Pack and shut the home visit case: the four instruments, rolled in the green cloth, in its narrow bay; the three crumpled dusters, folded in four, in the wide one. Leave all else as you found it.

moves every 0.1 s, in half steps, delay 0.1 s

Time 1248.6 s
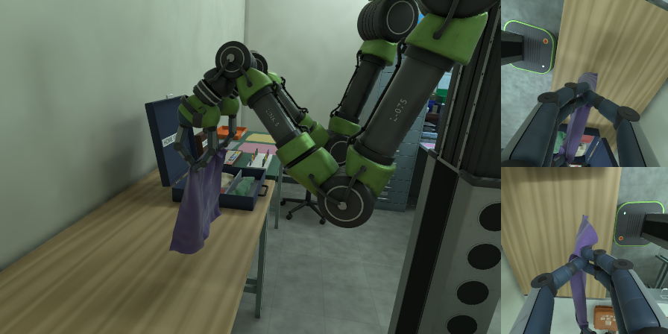C518 R480555468493600500599507491000t500494644i512503646m488503646e566557480 L472555419494600501400494497000t500506643i512499646m488498645e551557390

R523502499501502504500 L523504495509474501500
R527504498 L527504493511468501500
R529504497501502504500 L529504493511466503500
R529504497 L529504493511464503500
R529504497501504504500 L530504495511464503500
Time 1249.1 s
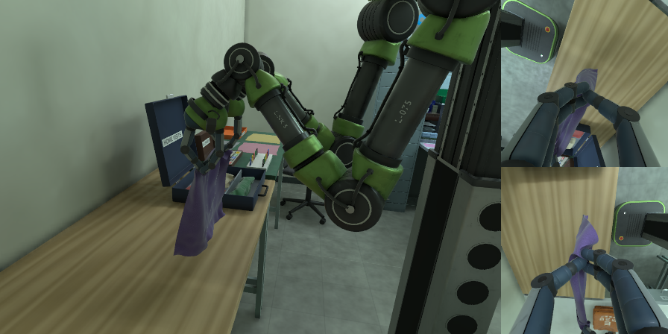C518 R484556468491600501599509490000t500494644i512503646m488503646e570559481 L476556419493600507402494480000t500506643i512498646m488498645e555559388

R528504495 L530504495513464502500
R528504495 L530506495512464505500
R529504497501502504500 L530504495512464505500
R529504497 L530506497512464505500
R529504497501502504500 L530504497513464507500
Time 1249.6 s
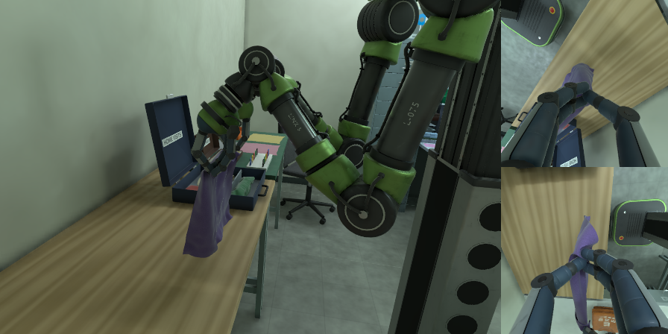C518 R490557467489599501599511489000t500494644i512503646m488503646e576560482 L482557418487598513410494457000t500506643i512498646m488499645e561560386

R528504495 L530506497511464507500
R528504495501502504500 L530504495511464507500
R528504495 L530504497511464507500
R528504495501502504500 L530504497509464510500
R528504495 L532506496509462510500
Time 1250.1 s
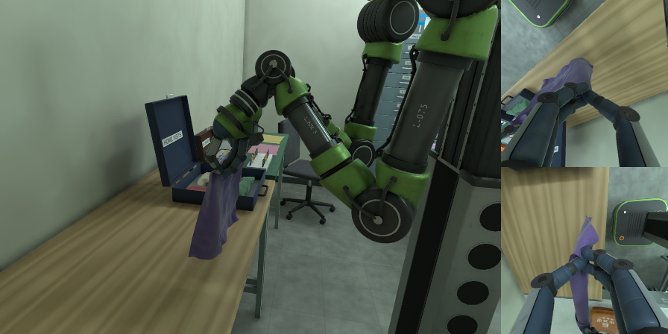C518 R495558466487599502598513488000t500494644i512503646m488503646e582561483 L488557418479596518423495436000t500506643i512498646m488499645e567561383

R528504495501502504500 L530506497509464510500
R526504496 L529506497509466510500
R523504495 L525504498507470508500
R518504496501502502500 L520502498504476507500
R514502498 L514502498503482503500
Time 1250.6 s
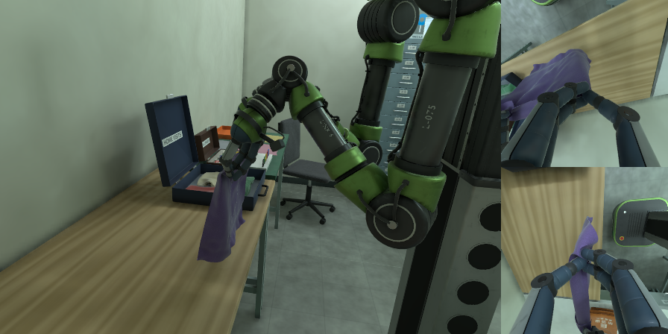C518 R501559465485599502598515487000t500494644i512503646m488503646e589561485 L494558418468593518442495418000t500506643i512498646m488499645e573561379

hold
L504502499
hold
hold
hold
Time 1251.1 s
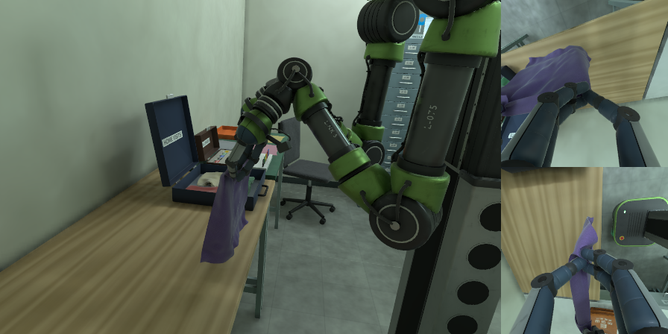C518 R502559464485599502598515487000t500494644i512503646m488503646e590561485 L495558418466593517447496415000t500506643i512498646m488499645e574561379

hold
hold
hold
hold
hold
